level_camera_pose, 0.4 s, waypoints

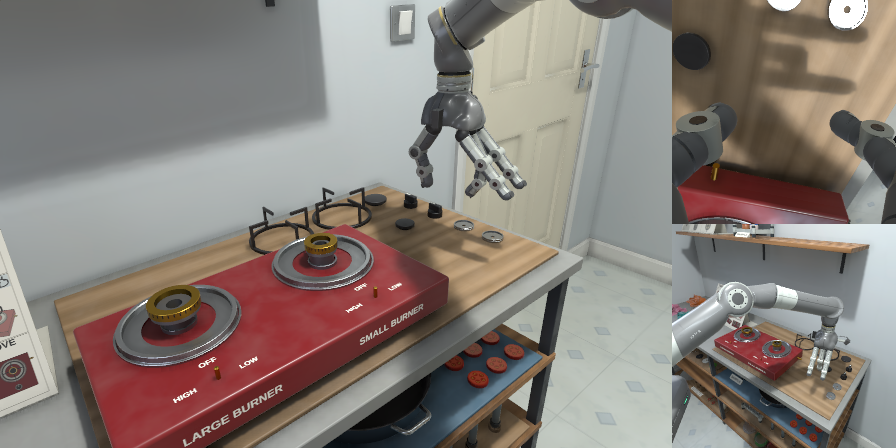R 203 320 827, 0 100 0, 77 0 -64, 71, tips 0 -48 176, 30 125 157, 0 46 178, -30 124 157. Base. Camera 1289, -3 43 90, 100 6 0
R551580457500600500577500436071t500500500i500500500m500500500r500500500 B500500500

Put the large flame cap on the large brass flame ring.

R542580454500600500580500440071i500499501 B500500476
